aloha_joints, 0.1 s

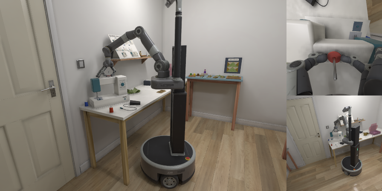R joints 32 31 19 89 -29 72 -67, 629 -171 286, 3 2 -100, 81 59 4, 36, tips 0 -31 158, 30 122 159, 0 28 160, -30 122 159. Torso joints 772. Base. Camera 139 1497 533, 7 -96 -27, -100 -6 -3
[0.550, 0.533, 0.335, 1.555, -0.505, 1.248, -1.162, 0.24, 0.000, -0.031, 0.158, 0.030, 0.122, 0.159, 0.000, 0.028, 0.160, -0.030, 0.122, 0.159, 0.772, 0.000, 0.000, 0.000]

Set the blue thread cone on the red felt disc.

[0.551, 0.533, 0.335, 1.555, -0.505, 1.249, -1.163, 0.28, 0.000, -0.035, 0.158, 0.030, 0.124, 0.158, 0.000, 0.032, 0.160, -0.030, 0.124, 0.158, 0.772, 0.000, 0.000, 0.000]
